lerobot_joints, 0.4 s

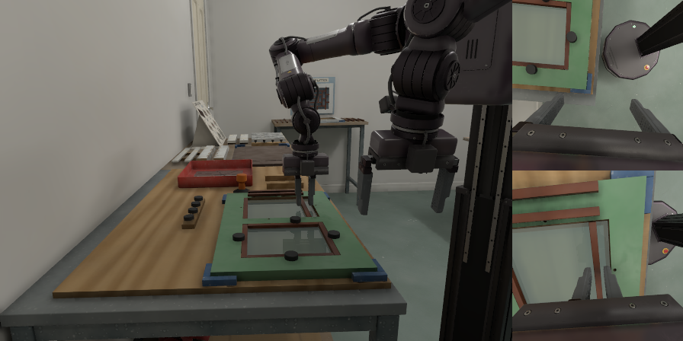R joints 79 59 -108 121 -69 -19 85, 341 -223 45, 0 0 -100, -90 43 0, 20. L joints 112 39 -126 118 -54 12 51, 390 115 143, -9 -18 -98, -90 43 0, 110. Torso joints 830. Camera 833 484 330, -43 -87 -23, -89 45 -2
{"right_j1.pos": 78.5, "right_j2.pos": 58.7, "right_j3.pos": -107.7, "right_j4.pos": 121.0, "right_j5.pos": -69.0, "right_j6.pos": -19.0, "right_j7.pos": 85.2, "right_grip.pos": 18, "left_j1.pos": 111.9, "left_j2.pos": 38.7, "left_j3.pos": -126.2, "left_j4.pos": 118.4, "left_j5.pos": -53.9, "left_j6.pos": 12.0, "left_j7.pos": 51.0, "left_grip.pos": 100, "t1.pos": 829.9}

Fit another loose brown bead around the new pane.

{"right_j1.pos": 80.8, "right_j2.pos": 58.7, "right_j3.pos": -108.7, "right_j4.pos": 119.1, "right_j5.pos": -68.7, "right_j6.pos": -16.9, "right_j7.pos": 83.6, "right_grip.pos": 18, "left_j1.pos": 111.8, "left_j2.pos": 38.7, "left_j3.pos": -126.2, "left_j4.pos": 118.3, "left_j5.pos": -53.9, "left_j6.pos": 11.9, "left_j7.pos": 51.0, "left_grip.pos": 100, "t1.pos": 830.8}
